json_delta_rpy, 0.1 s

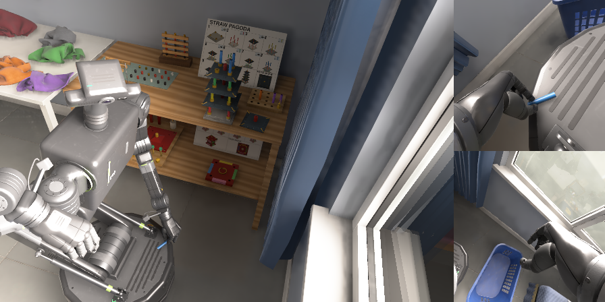R 207 -337 1030, 0 0 -100, 100 8 0, 23, tips 15 20 125, 15 73 125, 7 44 74, -10 40 66, -22 39 59. L 200 138 263, -11 -14 -98, -90 43 4, 4, tips 15 -27 125, 17 -48 125, 6 -44 68, -10 -40 60, -21 -39 54. Base. Camera 577 -651 1757, -12 70 -70, 97 25 8

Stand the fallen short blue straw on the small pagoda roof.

{"left": {"grip": 0.00, "index": {"index_x": 0.1, "index_y": -1.0, "index_z": 0.3}, "middle": {"middle_x": 0.0, "middle_y": 0.0, "middle_z": -1.0}}}
